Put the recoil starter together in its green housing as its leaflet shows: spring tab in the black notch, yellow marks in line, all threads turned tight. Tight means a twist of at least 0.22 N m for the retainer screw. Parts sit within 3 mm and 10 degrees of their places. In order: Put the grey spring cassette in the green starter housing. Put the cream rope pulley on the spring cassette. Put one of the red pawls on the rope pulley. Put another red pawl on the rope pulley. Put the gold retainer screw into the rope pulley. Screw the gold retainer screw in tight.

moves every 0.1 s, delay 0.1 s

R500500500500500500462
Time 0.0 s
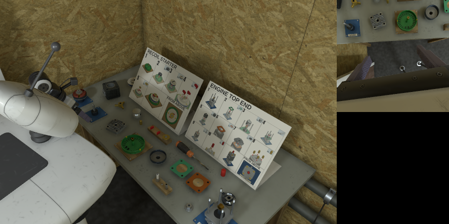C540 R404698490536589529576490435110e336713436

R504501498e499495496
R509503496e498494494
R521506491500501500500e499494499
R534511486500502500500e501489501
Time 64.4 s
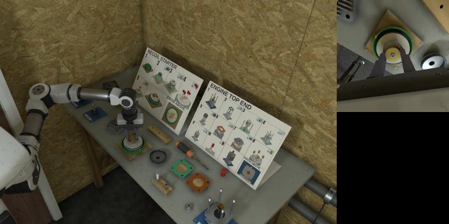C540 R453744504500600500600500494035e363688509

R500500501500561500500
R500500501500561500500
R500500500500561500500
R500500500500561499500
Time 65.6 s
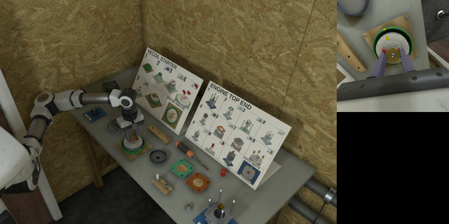C540 R453744504500600500411500455035e365701512

R500500501500561500500
R500500501500561499500
R500500501500561499500
R501500501501561499500e499492499
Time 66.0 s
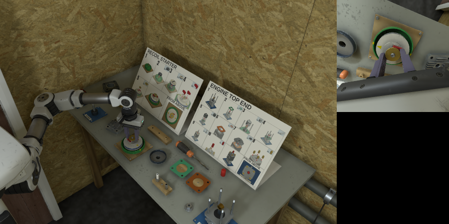C540 R453744504500600500408500540035e365701512

R501500501501561500500
R500500501500557500510
R500500501500537500507
hold
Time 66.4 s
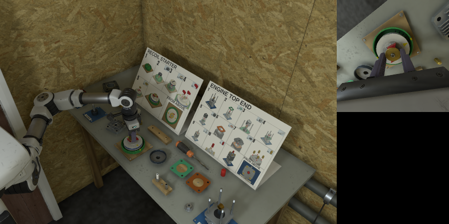C540 R453744504500600500469500595035e365700511

hold
R500500500500496500500
R500498499500476500500
R500497499500454500500
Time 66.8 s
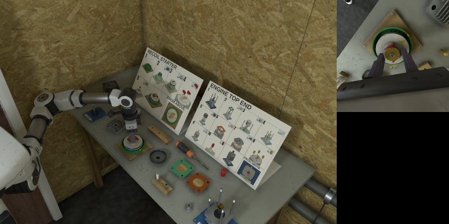C540 R453744505500600500480500598042e365701512

R500498500500442500500
R500499501500439500500
R500500500500439500500
R500500500500439500500
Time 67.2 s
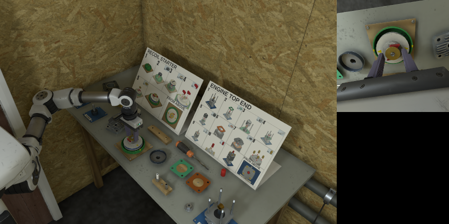C540 R453743505500600500419500559042e364697511

R500500500500439500500
R500500500500439500500
R500500500500439500500e498485497
R500500500499439500500
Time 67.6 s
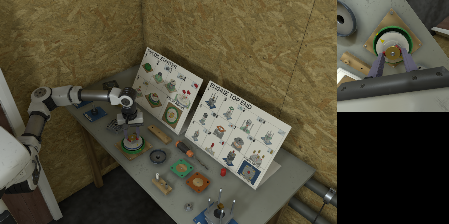C540 R453743505500600500403500476042e364692510

R500500500499439500500
R500500500500439500500
R500500500500439500500
R500500500500439500500
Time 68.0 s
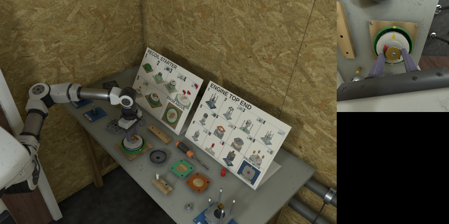C540 R453743505500600500456500410042e363686509

R500500500500439500500
R500499500500439500500e500497499
R500500499500439500500
R500501500500439500500e500503501
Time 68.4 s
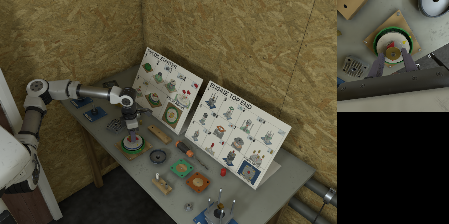C540 R453743505500600500541500409042e363681507

R500500500500439501500e500503501
R500500500500439500500
R500500500500439500500e500501500
R500499500500439500500e500501500
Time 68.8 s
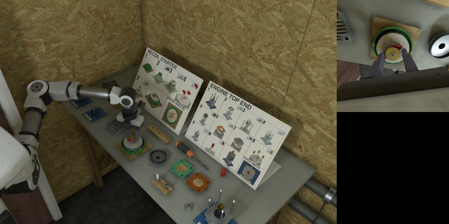C540 R453743505500600500596500472042e363681507

R500500500500439500500e500502501
R500500500500438500500e500502501
R500500499500439500500
R500501500500443500500
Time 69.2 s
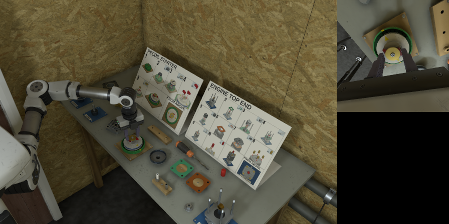C540 R453743504500600500583500556042e363682507

R500500500500463500500
R500500500499485500500
hold
hold
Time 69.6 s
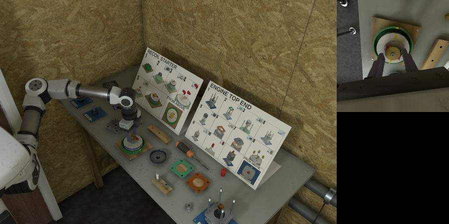C540 R453743504500600500541500591042e363679506

R500501500
R500502500500500500460
R500502500500500500460
R500501500500500500460
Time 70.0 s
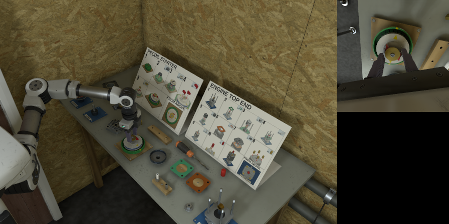C540 R453744505500600500541500591042e363679506

hold
hold
R500500501501500500465
R500500501501504500500
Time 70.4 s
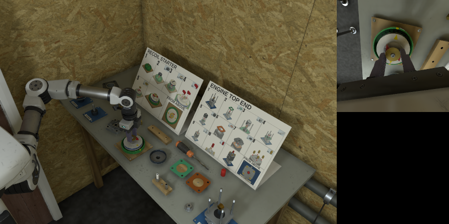C540 R453744504500600499541500591035e363679506

R500500501500524500500
R500500500500547500500
R500500500501559500500
R500500500500561499500e500519506
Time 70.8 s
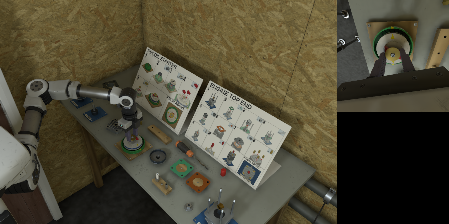C540 R453744504500600500568500573034e363681507

R500500501500561499500
R500500501500561499500
R500500501501561499500
R500500500500561499500
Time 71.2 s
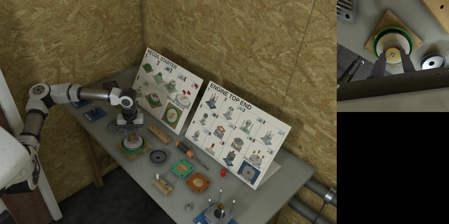C540 R453744504500600500600500494034e363688509

R500500500500561500500
R500500500500561500500
R500500501500561499500e499515503
R500500501500561499500
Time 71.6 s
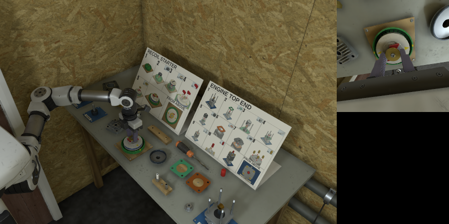C540 R453744504500600500560500420034e364693510

R500500501500561500500
R500500501500561500500
R500500501500561500500
R500500501500561499500
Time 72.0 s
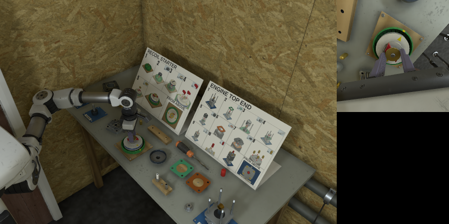C540 R453744504500600500477500403034e364698511

R500500501500561499500
R500500501501561500500
R500500501501561500500e499499500
R500500501501561500500e499493499
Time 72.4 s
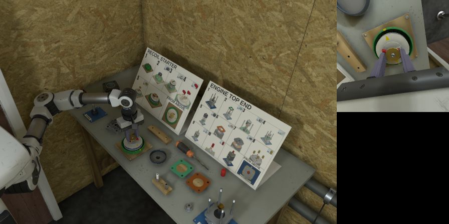C540 R453744504500600500411500455034e365701512

R500500501500561500500
R500500501500561499500
R500500501500561499500
R500500501501561499500
